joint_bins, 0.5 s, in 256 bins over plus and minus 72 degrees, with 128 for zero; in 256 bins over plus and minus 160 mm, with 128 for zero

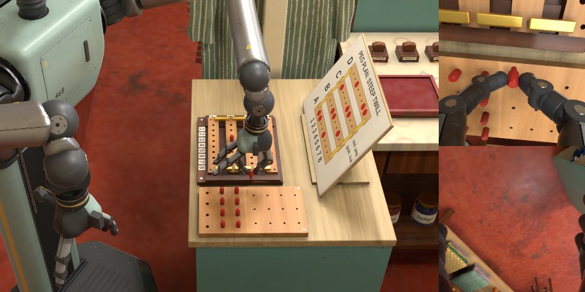R joints 158 60 -144 119 -85 29 45, 421 -383 281, 0 0 -100, 0 100 0, 126, tips 0 -75 145, 23 74 147, 0 74 147, -23 74 147. L joints 107 29 -126 98 -61 13 4, 536 184 61, -4 -1 -100, 89 46 -4, 9, tips 0 15 145, 23 -93 136, 0 -11 147, -23 -97 134. Torso joints 777. Base. Camera 1007 -999 1300, -32 67 -67, 90 44 1

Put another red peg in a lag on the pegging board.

128 128 128 128 128 128 128 255 128 128 128 128 128 128 128 128 128 128 128 128 125 143 129 119 122 127 104 0 128 128 128 128 128 128 128 128 128 128 128 128 128 128 128 128
